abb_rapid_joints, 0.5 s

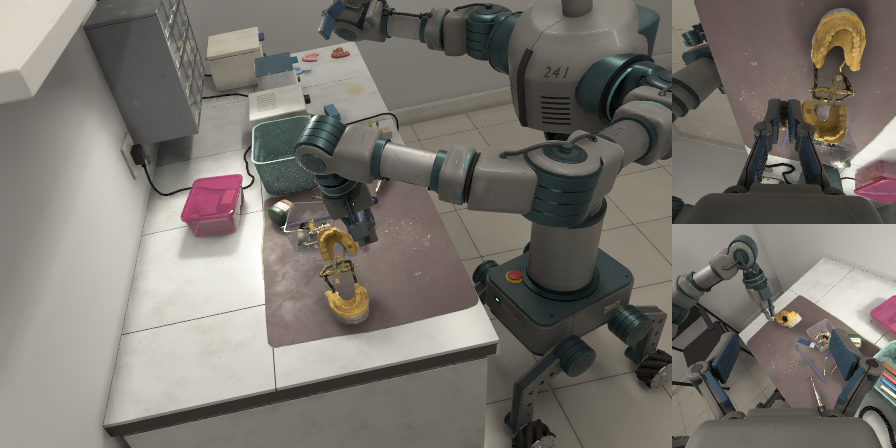R joints 102 57 -35 129 91 -79 -128, 450 -149 387, 66 60 -45, 54 -79 -28, 96. L joints 112 22 -88 71 -69 102 125, 572 96 131, -25 -10 -96, 93 -30 -21, 8. Torso joints 186. Base. Camera 845 772 748, -25 -74 -63, -89 42 -15
T_ROB_R: MoveAbsJ [101.9,56.5,-34.8,129.1,91.0,-78.6,-128.2], vmax, fine, tool0;
T_ROB_R: g_MoveTo 96.0;
T_ROB_L: MoveAbsJ [111.5,22.2,-88.5,70.5,-69.2,102.0,124.6], vmax, fine, tool0;
T_ROB_L: g_MoveTo 8.4;
Set_torso [186.4];
Set_base [0.0,0.0,0.0];

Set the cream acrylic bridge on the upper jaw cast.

T_ROB_R: MoveAbsJ [102.0,56.5,-34.8,129.1,91.0,-78.7,-128.1], vmax, fine, tool0;
T_ROB_L: MoveAbsJ [111.2,7.4,-93.3,44.6,-67.9,110.8,133.8], vmax, fine, tool0;
T_ROB_L: g_MoveTo 8.3;
Set_base [-0.1,-0.1,0.0];
